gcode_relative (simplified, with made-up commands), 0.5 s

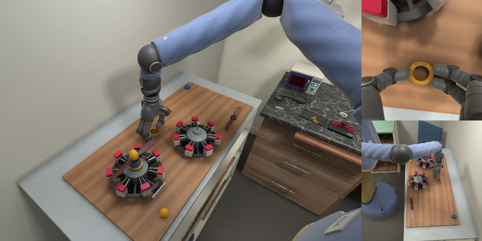R 790 -84 32, 0 1 -100, -32 95 0, 43, tips 0 -35 160, 15 30 160, -15 30 160. Base. Camera 249 267 672, 54 -51 -66, -66 -75 4

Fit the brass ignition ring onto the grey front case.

G91 G1 X-61.7 Y-41.3 Z78.1 A0.0 B0.0 C0.0 S28.3
M100 (thumb) 0.0 0.3 -1.2
M100 (index) 0.0 -1.1 -0.4
M100 (middle) 0.0 -1.6 0.0
